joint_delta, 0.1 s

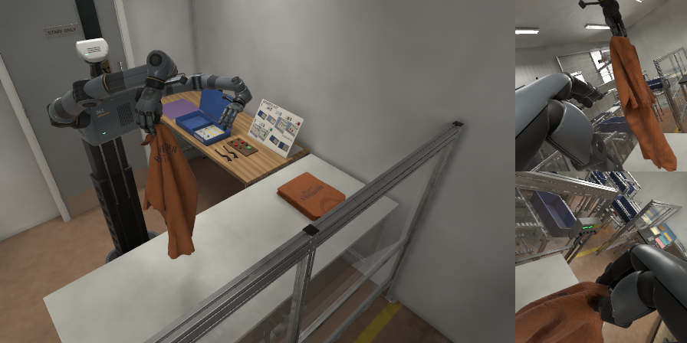R joints 125 25 -95 39 89 -116 96, 660 -119 1600, -1 -1 -100, 34 -94 0, 0, tips 17 44 121, 24 58 125, 6 55 125, -13 49 121. L joints 22 84 -6 92 155 -62 -51, 559 302 1403, 13 -68 -72, -49 59 -64, 96, tips 17 13 122, 29 -106 123, 6 -107 125, -18 -107 121. Torso joints 911. Base. Camera 1585 -662 2195, -51 61 -60, 75 66 2

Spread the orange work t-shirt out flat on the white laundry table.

R501502501504500500502500t504525487i498479491m500488494r500501500 L499501501501501501500500
